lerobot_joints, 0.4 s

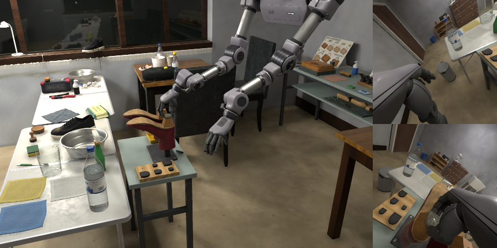R joints 17 1 59 -18 -41 30, 573 -311 270, 2 0 -100, 94 -34 2, 31, tips 14 26 124, 23 71 125, 5 72 125, -11 40 60, -27 38 55. L joints 27 -14 41 -25 -33 19, 610 126 264, 0 0 -100, -100 0 0, 96, tips 15 12 123, 26 -105 124, 5 -106 125, -16 -106 122, -40 -102 103. Torso joints 767. Base. Camera 1492 1098 958, -54 -74 -41, -80 60 -2
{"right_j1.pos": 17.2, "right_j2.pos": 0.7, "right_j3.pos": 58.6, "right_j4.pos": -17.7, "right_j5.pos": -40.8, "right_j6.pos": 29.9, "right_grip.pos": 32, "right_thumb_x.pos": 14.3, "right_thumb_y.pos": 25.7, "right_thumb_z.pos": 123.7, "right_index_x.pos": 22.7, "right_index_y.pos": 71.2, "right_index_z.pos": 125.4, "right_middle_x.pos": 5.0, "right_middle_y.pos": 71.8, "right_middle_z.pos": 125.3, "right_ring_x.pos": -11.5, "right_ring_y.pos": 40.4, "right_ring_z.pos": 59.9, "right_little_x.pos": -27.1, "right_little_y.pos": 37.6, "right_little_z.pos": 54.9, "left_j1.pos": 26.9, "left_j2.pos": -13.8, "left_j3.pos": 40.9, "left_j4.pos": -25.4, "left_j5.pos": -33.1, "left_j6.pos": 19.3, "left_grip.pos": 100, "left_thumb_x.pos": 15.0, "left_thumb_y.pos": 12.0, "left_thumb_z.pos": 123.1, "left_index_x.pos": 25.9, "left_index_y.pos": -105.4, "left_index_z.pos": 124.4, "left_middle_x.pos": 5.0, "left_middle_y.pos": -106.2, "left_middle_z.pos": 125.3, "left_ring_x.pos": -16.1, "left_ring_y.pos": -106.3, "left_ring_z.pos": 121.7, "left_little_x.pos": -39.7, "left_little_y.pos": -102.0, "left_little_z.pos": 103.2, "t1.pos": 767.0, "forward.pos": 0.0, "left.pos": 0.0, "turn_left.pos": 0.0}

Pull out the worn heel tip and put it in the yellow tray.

{"right_j1.pos": 14.9, "right_j2.pos": 2.3, "right_j3.pos": 69.8, "right_j4.pos": -13.3, "right_j5.pos": -49.2, "right_j6.pos": 25.7, "right_grip.pos": 17, "right_thumb_x.pos": 21.0, "right_thumb_y.pos": 68.2, "right_thumb_z.pos": 102.8, "right_index_x.pos": 20.6, "right_index_y.pos": 45.7, "right_index_z.pos": 116.4, "right_middle_x.pos": 5.0, "right_middle_y.pos": 46.3, "right_middle_z.pos": 114.2, "right_ring_x.pos": -11.6, "right_ring_y.pos": 42.2, "right_ring_z.pos": 56.0, "right_little_x.pos": -27.2, "right_little_y.pos": 38.8, "right_little_z.pos": 51.6, "left_j1.pos": 27.0, "left_j2.pos": -13.8, "left_j3.pos": 40.6, "left_j4.pos": -25.6, "left_j5.pos": -32.9, "left_j6.pos": 19.4, "left_grip.pos": 100, "left_thumb_x.pos": 15.0, "left_thumb_y.pos": 11.9, "left_thumb_z.pos": 123.1, "left_index_x.pos": 25.9, "left_index_y.pos": -105.4, "left_index_z.pos": 124.4, "left_middle_x.pos": 5.0, "left_middle_y.pos": -106.2, "left_middle_z.pos": 125.3, "left_ring_x.pos": -16.1, "left_ring_y.pos": -106.3, "left_ring_z.pos": 121.7, "left_little_x.pos": -39.7, "left_little_y.pos": -102.0, "left_little_z.pos": 103.2, "t1.pos": 767.4, "forward.pos": 0.1, "left.pos": 0.0, "turn_left.pos": 0.0}
